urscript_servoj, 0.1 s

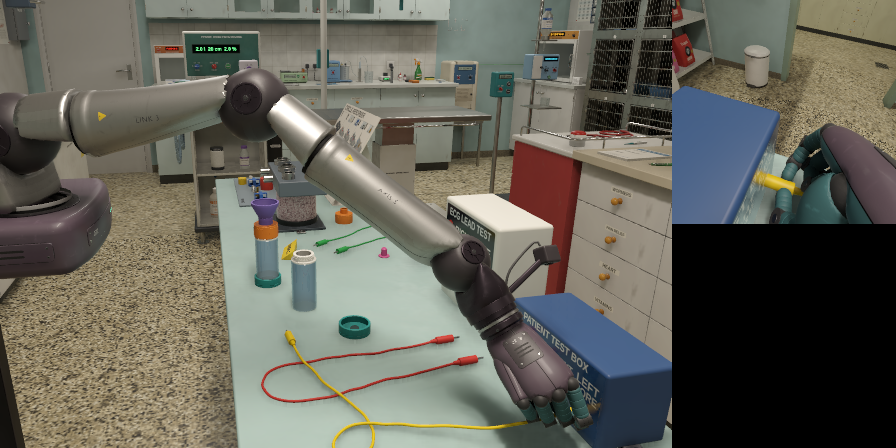R joints 16 83 -18 43 -33 24 115, 758 -358 32, 47 -1 -88, -1 -100 0, 1, tips 17 36 106, 18 58 109, 7 45 63, -10 43 56, -22 42 51. Torso joints 762. Base. Camera 345 -882 486, 20 93 -31, 98 -21 0
servoj([0.2767, 1.4454, -0.3113, 0.7499, -0.5832, 0.4241, 2.0029])
rq_move(252)
set_thumb([0.017, 0.036, 0.106])
set_index([0.018, 0.058, 0.109])
set_middle([0.007, 0.045, 0.063])
set_ring([-0.010, 0.043, 0.056])
set_little([-0.022, 0.042, 0.051])
set_torso([0.762])
set_base([0.000, 0.000, 0.0000])

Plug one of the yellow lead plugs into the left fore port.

servoj([0.2783, 1.4492, -0.3105, 0.7440, -0.5822, 0.4263, 2.0020])
rq_move(237)
set_thumb([0.017, 0.031, 0.107])
set_index([0.018, 0.063, 0.108])
set_middle([0.007, 0.045, 0.064])
set_ring([-0.010, 0.043, 0.057])
set_little([-0.021, 0.042, 0.051])
set_base([0.000, 0.000, -0.0001])
